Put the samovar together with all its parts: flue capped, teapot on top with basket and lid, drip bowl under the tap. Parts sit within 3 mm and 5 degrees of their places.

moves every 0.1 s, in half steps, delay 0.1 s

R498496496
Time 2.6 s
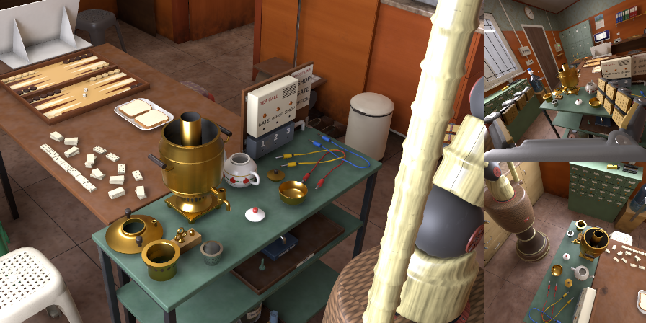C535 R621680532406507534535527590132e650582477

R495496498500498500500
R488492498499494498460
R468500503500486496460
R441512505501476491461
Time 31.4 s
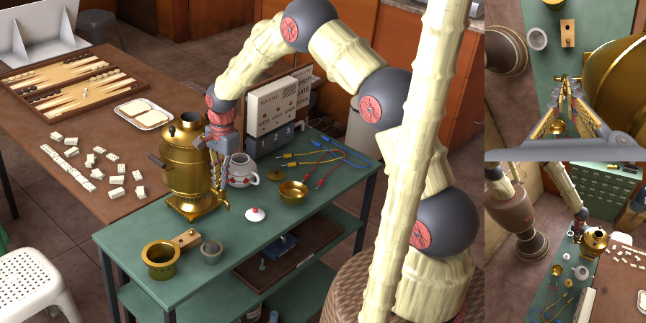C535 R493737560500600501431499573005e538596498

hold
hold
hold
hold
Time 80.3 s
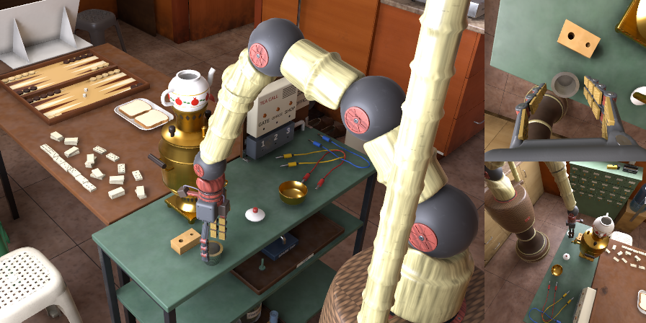C535 R486766525500600501532499595084e522605490

R504494498500500500467
hold
R503496501
hold
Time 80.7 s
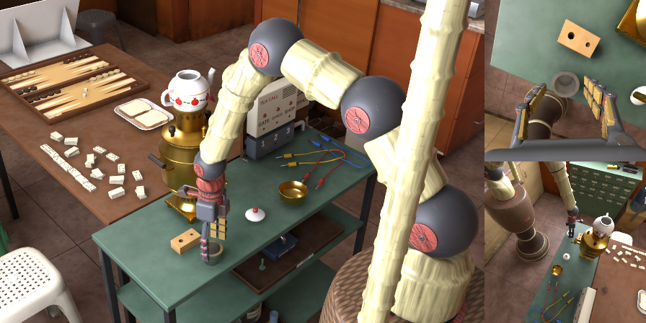C535 R486766525500600501532499595084e522605490

hold
hold
hold
hold
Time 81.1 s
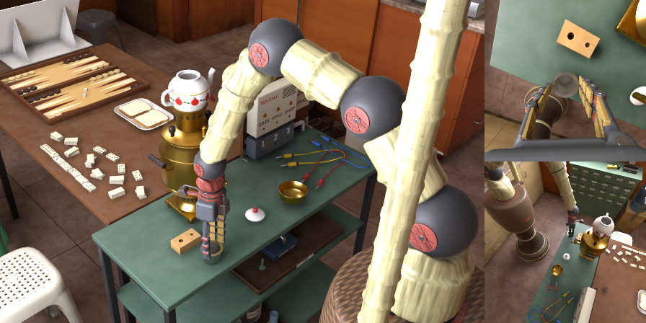C535 R486766526500600501532499595063e522605490

hold
hold
hold
hold
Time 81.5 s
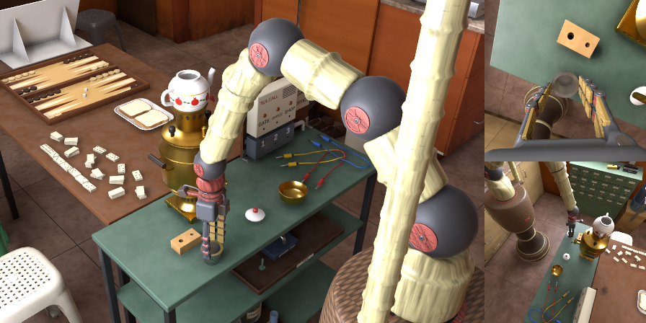C535 R486766526500600501532499595062e522605490

R502476499
R502452499
R499422509
R502404519500502500500
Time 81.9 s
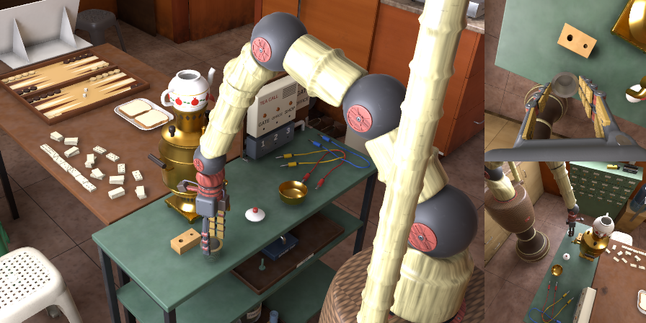C535 R486761526500600501532499595062e524601489

R501390532
R502386540
R500384546499502498500
R499384548
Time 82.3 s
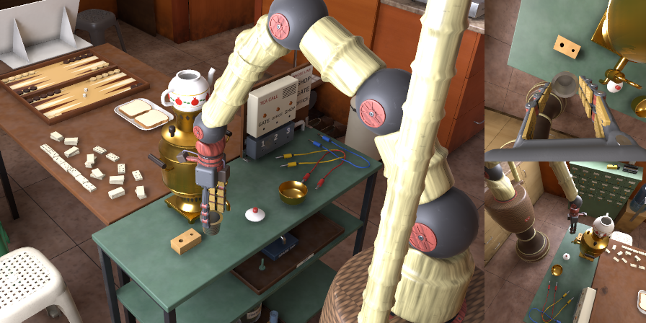C535 R486737533500600501533499594062e533586485

R501384548
R504386546
R504384546500502500500
R506384545
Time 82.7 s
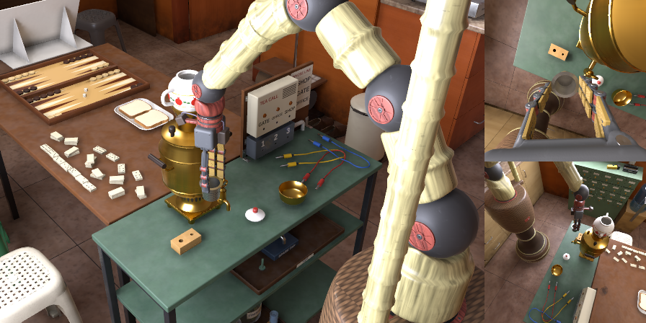C535 R486717542501600501534499594062e538579483

R505382543
R505384543500502500500
R507384543
R509384542
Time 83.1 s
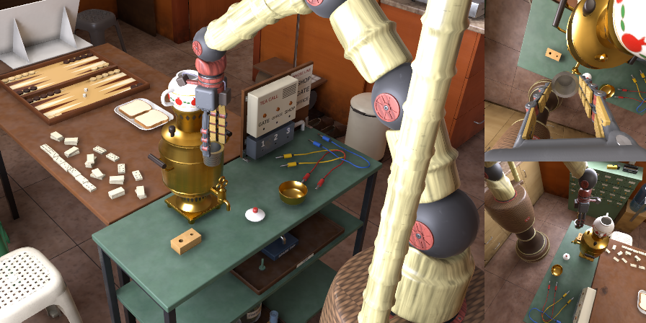C535 R487691552501600501536499593062e546571480

R508382540
R506384541500502500500
R505384543
R504386546
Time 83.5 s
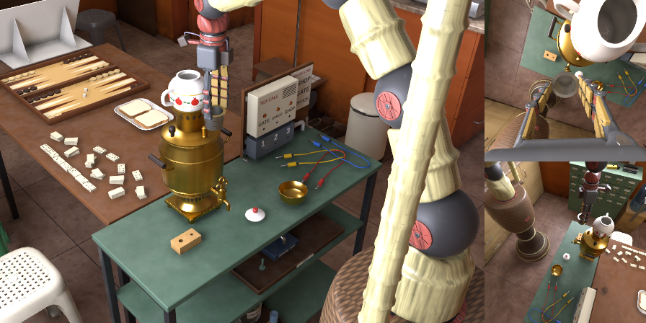C535 R488671559501600501537499593062e549568479

R499390553500502500500
R492396558
R477418564500502500500
R464444568500502500500
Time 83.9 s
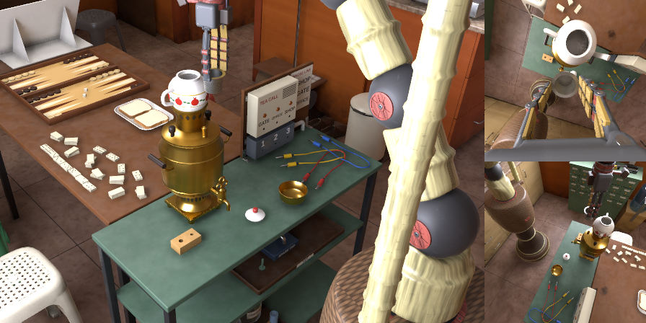C535 R487650570501600501538499593062e549569483

R457476557
R459496541
R477502518
R494498502
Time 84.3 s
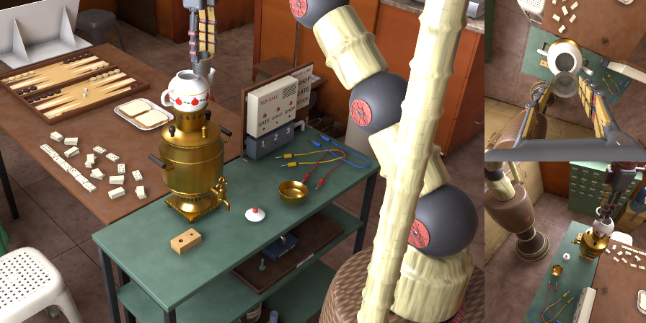C535 R478646581501600500539499592062e540584495

hold
hold
hold
R501502502
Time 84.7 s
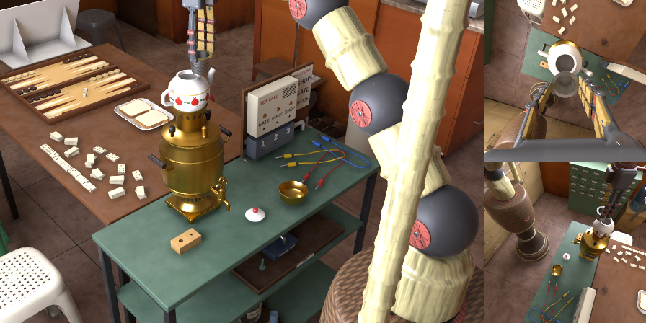C535 R479645580501600501539499592062e541583494

R499502503
R493502503
R483504505
R473510509
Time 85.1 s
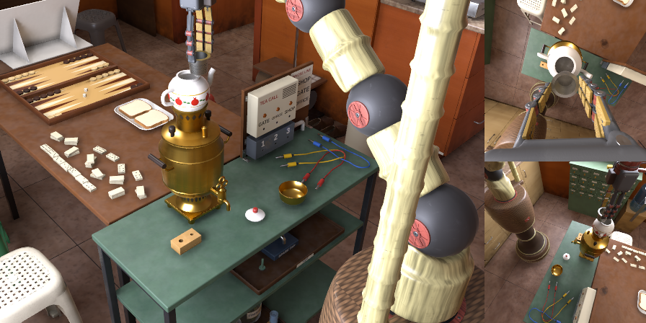C535 R476646582501600501539499592062e538586496

R472514512
R477520512500502500500
R484526509
R493534503
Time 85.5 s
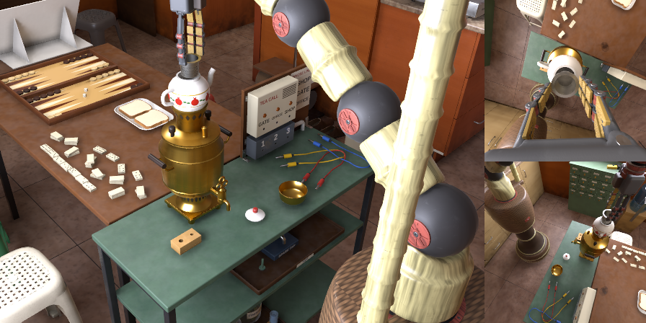C535 R470650585501600501539499592062e533596501

R501540497
R507536495
R507530495
R505524496
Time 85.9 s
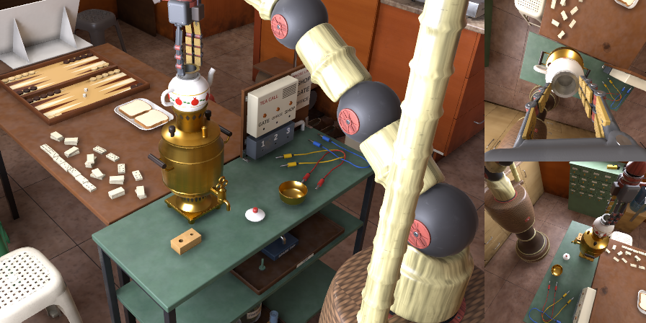C535 R470658584501600501539499592062e534595500

R504520498
hold
R506502498
hold
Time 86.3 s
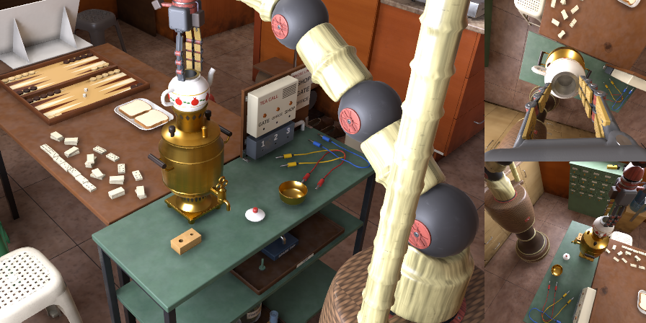C535 R470660584501600501539499592062e534595500

hold
R507502497
R509502496500500500514
hold
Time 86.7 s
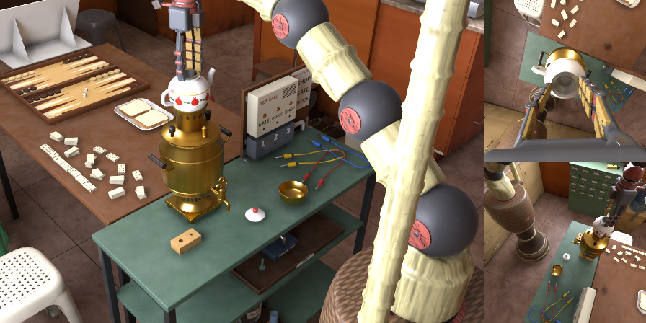C535 R470660584501600501539499592062e534594500

hold
hold
hold
R505498496
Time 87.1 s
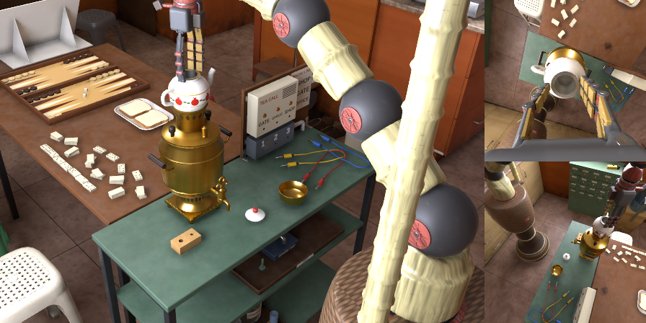C535 R470661584501600501540499592073e534594500

hold
hold
hold
hold
hold
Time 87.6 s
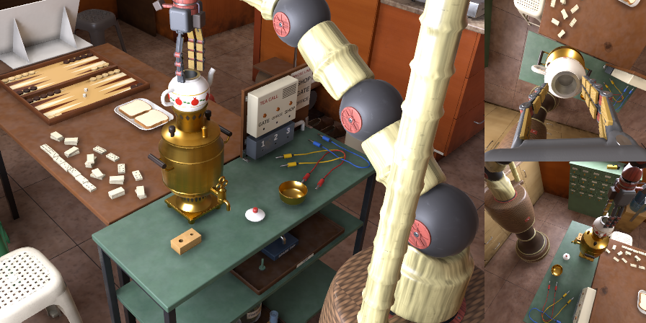C535 R470661584501600501539499592076e534594499

hold
R507496495
hold
hold
hold
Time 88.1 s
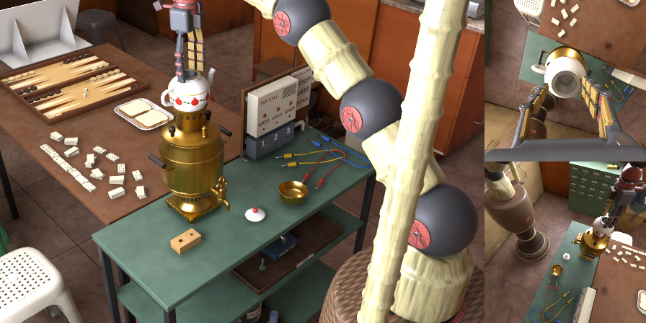C535 R471661584501600501539499592076e535593499

hold
R506480498
R510462498502498504460
R528454495505498511460
R552466489508496518460
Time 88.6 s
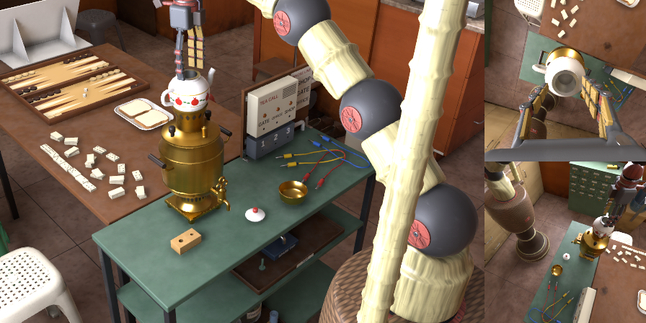C535 R471657584499600501539499592076e537589497

R578490484510496524500
R588514482509494527460
R587550485509496527500
R576576489509496527500
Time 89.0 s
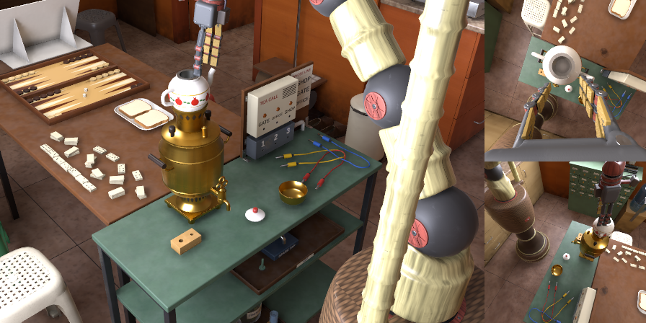C535 R485657581483598507535499593056e554570487

R564598492509498522500
R553604493508500518500
R545608489506502515500
R541610489504504514500
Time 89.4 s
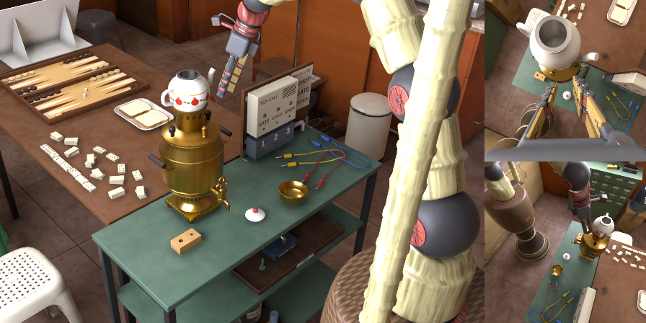C535 R496674580469594512534499594036e561568485

R538610488505504511500
R538612488505504511500
R538612486504506509500
R537612484504506509500
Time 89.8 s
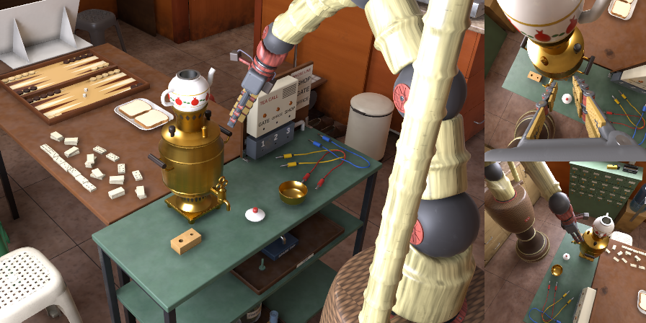C535 R503697578462591516536499593035e564572489

R537610484503506507500
R537610484503506507500
R537610484503506507500
R540610481503506507500
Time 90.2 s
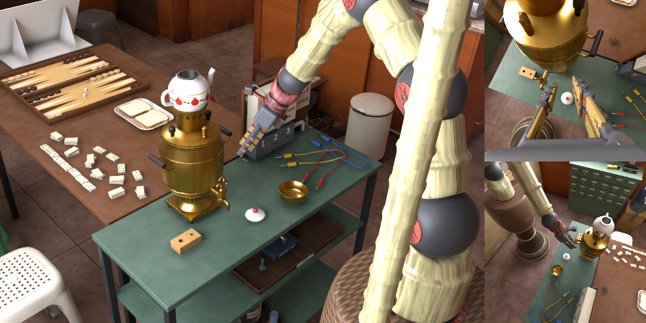C535 R511723575457588519540500591035e566585497

R542608480504506505500
R542606480504508505500
R542606480504508505500
R542602480502508506500
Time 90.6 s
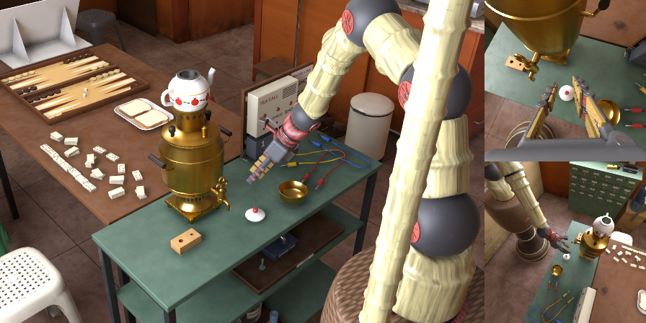C535 R518742572455586522544500590035e568596500

R534582483502506506500
R525560487503506503500e510556513
R514532492e502532510
Re501518506
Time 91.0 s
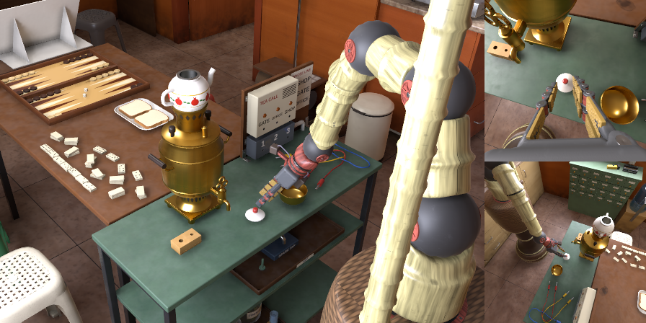C535 R526761569453584526548500588035e571611502

hold
R499494498
hold
hold
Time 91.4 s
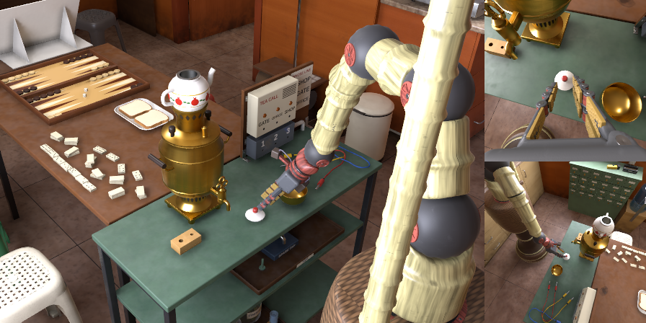C535 R526762569453584527548499587035e571612502

hold
R497498499501500502500
hold
R497496499
hold
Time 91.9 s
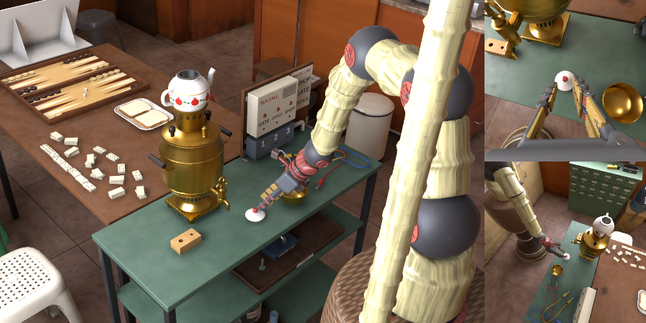C535 R525762569453584527549499587035e571612502

R499496498
hold
R499502498
R492510501
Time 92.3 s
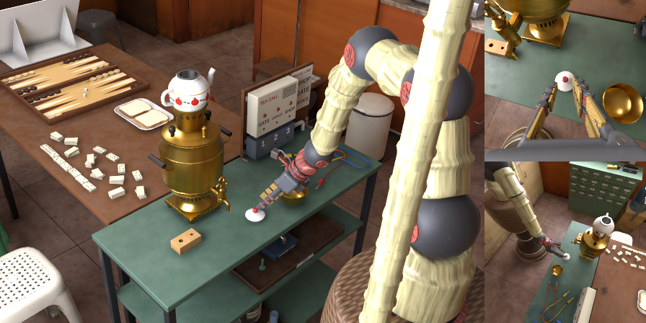C535 R525762569453584527549499587035e571612502

R487522505
R482528508
R482530508
R483526507
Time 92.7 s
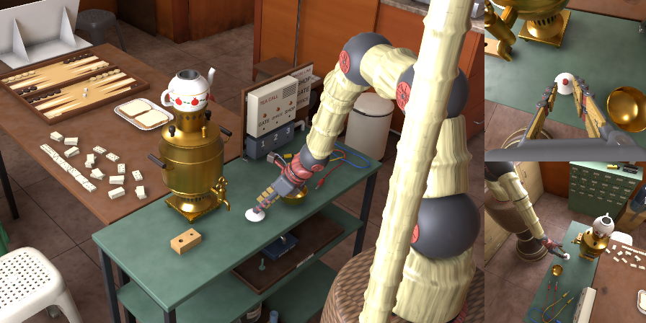C535 R522767570453584526548500588035e569616504

R489522505
R494510502
hold
R499498498500500500472
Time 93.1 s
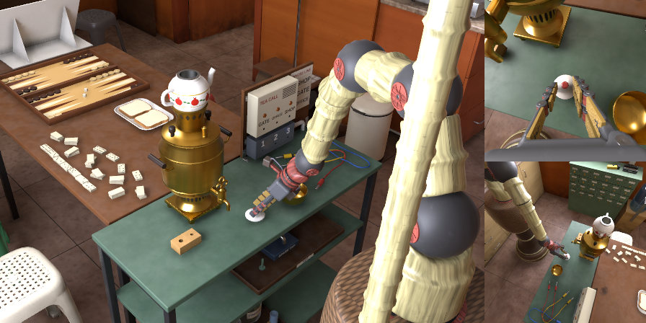C535 R520771572453584527548500587035e567621505

hold
hold
hold
hold
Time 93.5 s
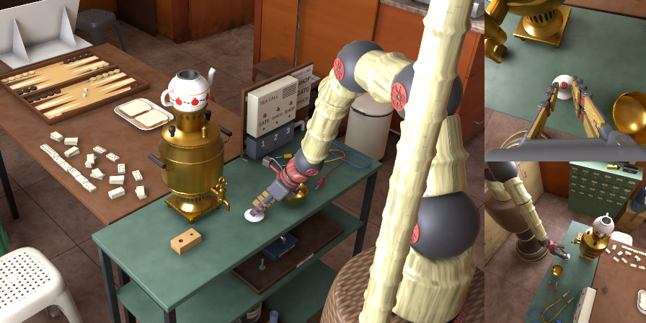C535 R520771572453584527548499587026e567621505

hold
hold
hold
hold
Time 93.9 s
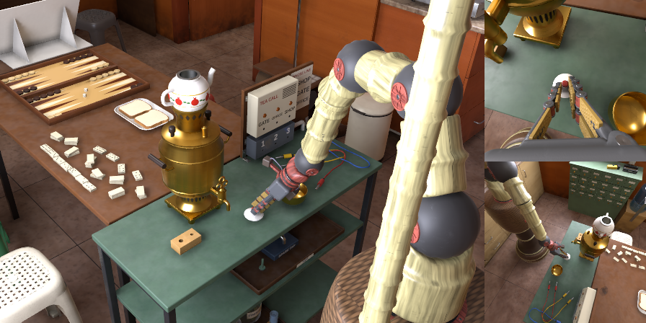C535 R520771572453584527548499587015e567621505

hold
hold
hold
R501478497
R501456497
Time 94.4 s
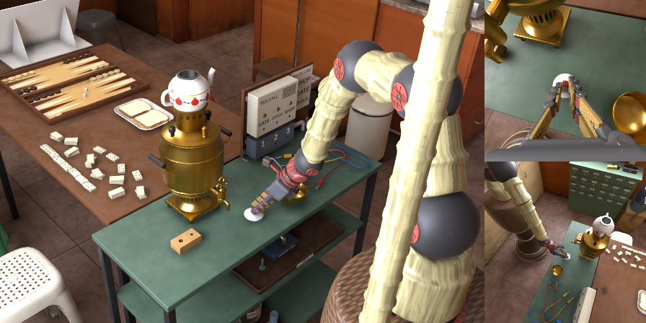C535 R520771572453584527548499587014e567621505

R498422501
R494402501
R487386505
R483382507
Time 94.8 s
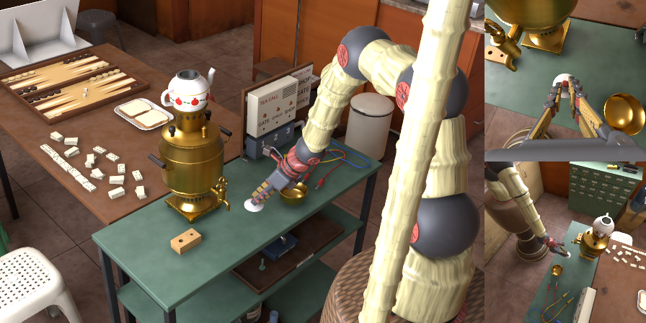C535 R519756572453584527549499587015e568606501

R480380509
R476380510
R474380511
R475380513500498500500
